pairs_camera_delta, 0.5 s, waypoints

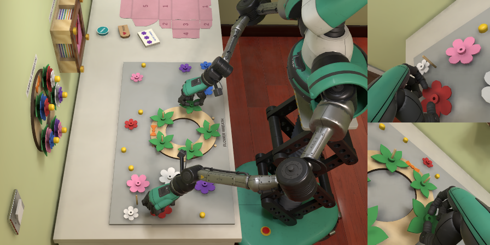R 29 -65 1917, -3 64 77, -100 -1 -3, 5, tips 18 32 106, 18 59 108, 6 44 68, -10 41 60, -21 40 55. L -81 284 1661, -3 64 77, 99 -11 13, 16, tips 17 -26 106, 17 -69 108, 6 -44 74, -10 -40 67, -22 -39 59. Base. Camera 1491, 2 -64 -77

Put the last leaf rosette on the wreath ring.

R: position x=-1 y=+19 z=+23 rotation rx=+0.0 ry=-0.3 rz=-0.4 grip=-1 thumb thumb_x=-1 thumb_y=+0 thumb_z=+0 index index_x=+0 index_y=-1 index_z=+0 middle middle_x=+0 middle_y=+0 middle_z=+2 ring ring_x=+0 ring_y=+0 ring_z=+2 little little_x=+0 little_y=-1 little_z=+1 | L: position x=+0 y=+0 z=+0 grip=+1 thumb thumb_x=+0 thumb_y=+1 thumb_z=+0 middle middle_x=+0 middle_y=+0 middle_z=+0 ring ring_x=+0 ring_y=+0 ring_z=+0 little little_x=+0 little_y=+0 little_z=+0 | base forward=+0 left=+0 turn_left=+0.0
